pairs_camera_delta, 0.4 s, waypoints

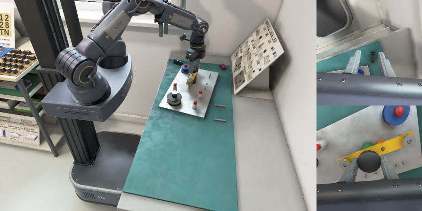R 186 -192 1151, 0 75 66, 62 -52 59, 46. L 30 -421 1285, 0 76 65, 61 -52 60, 36. Base. Camera 714, 0 -75 -66

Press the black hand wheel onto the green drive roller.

R: position x=-1 y=+5 z=+2 grip=-10 | L: position x=+0 y=+0 z=+0 | base forward=+0 left=+0 turn_left=+0.0
